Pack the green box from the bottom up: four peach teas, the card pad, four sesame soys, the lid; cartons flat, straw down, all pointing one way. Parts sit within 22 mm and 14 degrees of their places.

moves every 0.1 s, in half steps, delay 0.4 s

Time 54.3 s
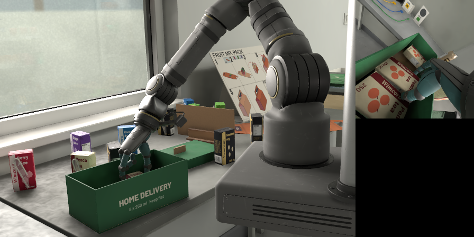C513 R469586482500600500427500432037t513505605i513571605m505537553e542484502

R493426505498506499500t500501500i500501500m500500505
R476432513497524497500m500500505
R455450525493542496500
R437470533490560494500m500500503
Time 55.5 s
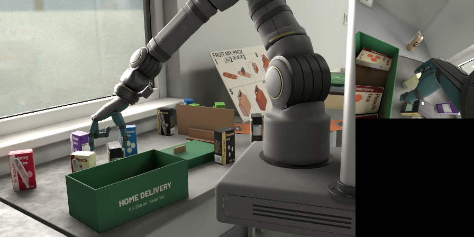C513 R451568491502599489401500484043t513502605i513577605m505537562e538475490

R469494518493532502500
R484496510497518500500
hold
hold
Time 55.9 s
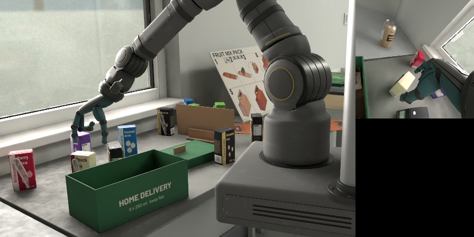C513 R439566497495598482403500525043t513502605i513577605m505537562e530475483

hold
hold
hold
hold
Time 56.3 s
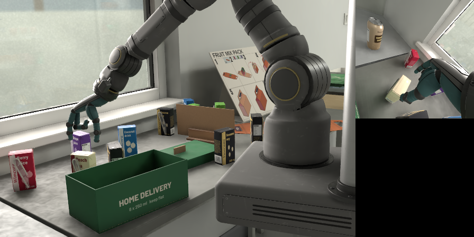C513 R436565499493598480407501536043t513502605i513577605m505537562e526476480

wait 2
R500508500
R500516500
R502530501
R502540501
R502548501500502500500
R502546501
R502536501
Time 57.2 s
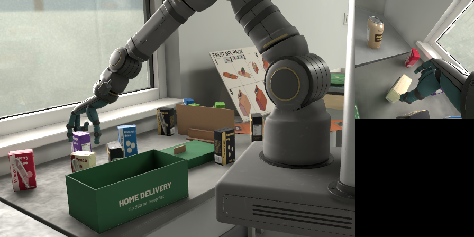C513 R436567499493598481406500535043t513502605i513577605m505537562e525476480

R502524501
R502512501
hold
hold
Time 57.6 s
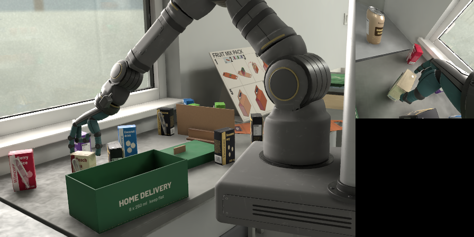C513 R436575499493598481407500536043t513502605i513577605m505537562e523479484

hold
R499504502t500501500i500497500
R499508502t500503500i500494500
hold
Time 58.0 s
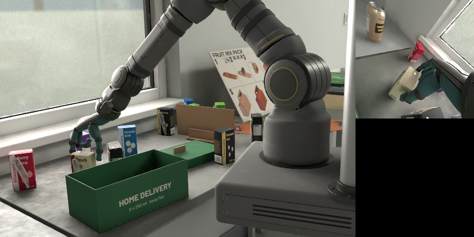C513 R437577499493598481407500536043t513502605i513577605m505537562e522481485

Rt500503500i500495500
Rt500503500i500494500
R501500498i500499500
R500500494507500498500t500503500i501495500
R496498486515500495500t500511500i501488499m500500498
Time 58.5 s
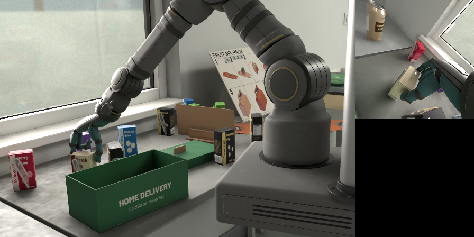C513 R436578499493598481407500536038t513504605i513572605m505537562e522481486

R491498477525500490500t501519499i502480498m500500497
R488496468533500486500t501520498i501480497
R486494464540500484500t502522497i502479496m500500497
R484494460544500482500m500500497e456516333
R483494459547500482500e464536333
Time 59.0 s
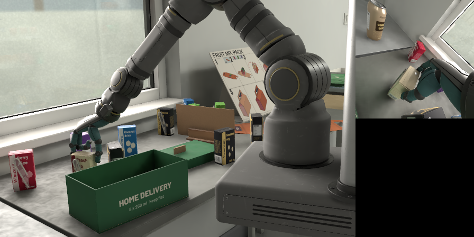C513 R436579498494599484407500536036t513505605i513570605m505537562e521480483

R480498456541500485500t501522498m500500497e474544354
R478504455530500489500
R480510456514500496500
R483516459497500500500m500500498
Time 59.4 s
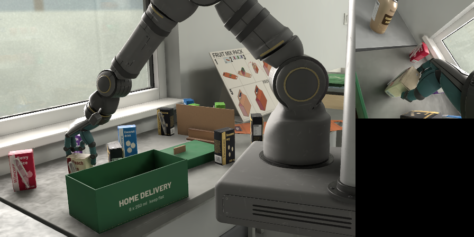C513 R435578493503600505407501536034t513506605i513568605m505537558e513480459

R486524461485500505500
R486530464478500507500
R488536468472500511500m500501499
R489538472466500513500
